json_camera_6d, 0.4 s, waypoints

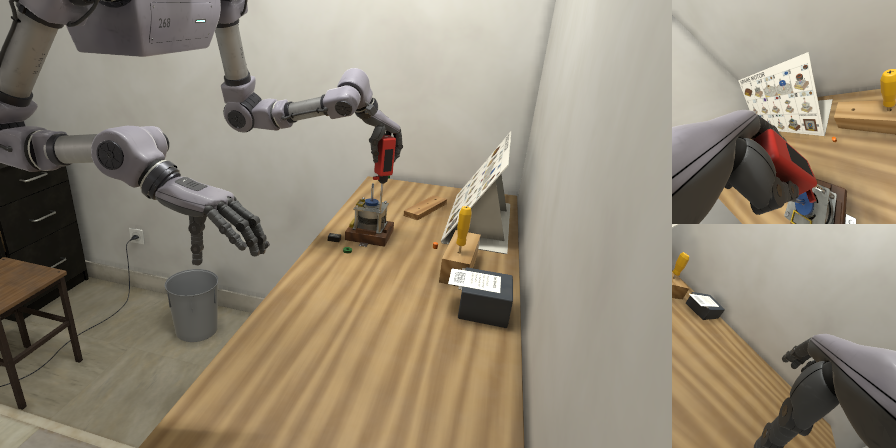R -172 43 795, 28 93 22, 94 -21 -28, 96, tips 15 -12 123, 26 105 124, 5 106 125, -16 106 122, -40 102 103. L 138 -186 1388, -3 92 38, -89 15 -43, 35, tips 12 -20 123, 22 -69 125, 5 -70 125, -12 -43 56, -28 -40 51. Base. Camera 658, 3 -91 -41
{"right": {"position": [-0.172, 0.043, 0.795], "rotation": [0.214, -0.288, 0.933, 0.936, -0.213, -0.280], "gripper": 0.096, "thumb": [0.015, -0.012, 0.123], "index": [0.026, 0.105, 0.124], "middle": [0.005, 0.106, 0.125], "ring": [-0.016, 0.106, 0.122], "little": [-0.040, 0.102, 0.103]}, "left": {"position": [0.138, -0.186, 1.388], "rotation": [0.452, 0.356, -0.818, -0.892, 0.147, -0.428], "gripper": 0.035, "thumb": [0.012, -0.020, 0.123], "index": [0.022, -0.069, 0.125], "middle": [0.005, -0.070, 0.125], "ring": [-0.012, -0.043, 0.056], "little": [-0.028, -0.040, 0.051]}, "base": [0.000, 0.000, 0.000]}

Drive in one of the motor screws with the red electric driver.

{"right": {"position": [-0.173, 0.044, 0.794], "rotation": [0.214, -0.287, 0.934, 0.936, -0.213, -0.280], "gripper": 0.096, "thumb": [0.015, -0.012, 0.123], "index": [0.026, 0.105, 0.124], "middle": [0.005, 0.106, 0.125], "ring": [-0.016, 0.106, 0.122], "little": [-0.040, 0.102, 0.103]}, "left": {"position": [0.135, -0.186, 1.387], "rotation": [0.452, 0.360, -0.816, -0.891, 0.138, -0.432], "gripper": 0.020, "thumb": [0.023, -0.080, 0.088], "index": [0.020, -0.038, 0.111], "middle": [0.005, -0.040, 0.110], "ring": [-0.012, -0.043, 0.056], "little": [-0.027, -0.040, 0.052]}, "base": [0.000, 0.000, 0.000]}
